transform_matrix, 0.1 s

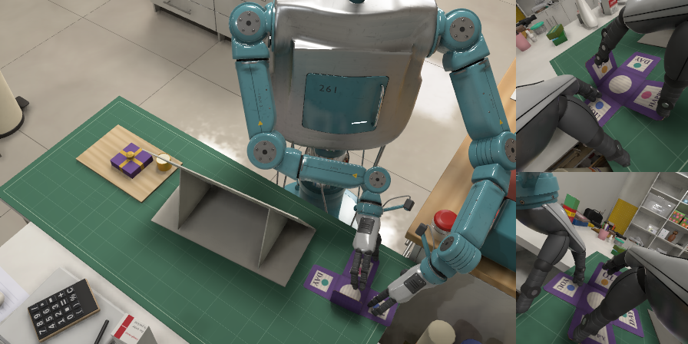R 488 76 817, 45 12 -89, 83 -44 36, 96, tips 15 -16 122, 21 106 124, 4 106 125. L 517 132 779, -31 -14 -94, -70 70 12, 96, tips 15 12 123, 21 -106 124, 4 -110 124. Base. Camera 1065 -150 1916, -62 -5 -78, -7 100 -1
right matrix: 0.344 0.826 0.447 0.488 0.891 -0.438 0.124 0.076 0.298 0.356 -0.886 0.817; gripper: 0.096; thumb: 0.015 -0.016 0.122; index: 0.021 0.106 0.124; middle: 0.004 0.106 0.125
left matrix: -0.643 -0.702 -0.306 0.517 -0.699 0.701 -0.142 0.132 0.314 0.123 -0.941 0.779; gripper: 0.096; thumb: 0.015 0.012 0.123; index: 0.021 -0.106 0.124; middle: 0.004 -0.110 0.124
base: 0.000 0.000 0.000

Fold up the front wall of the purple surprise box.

right matrix: 0.339 0.820 0.461 0.507 0.879 -0.450 0.155 0.065 0.335 0.352 -0.874 0.843; gripper: 0.091; thumb: 0.015 -0.009 0.124
left matrix: -0.640 -0.692 -0.333 0.513 -0.698 0.705 -0.124 0.133 0.321 0.153 -0.935 0.773; middle: 0.004 -0.103 0.126
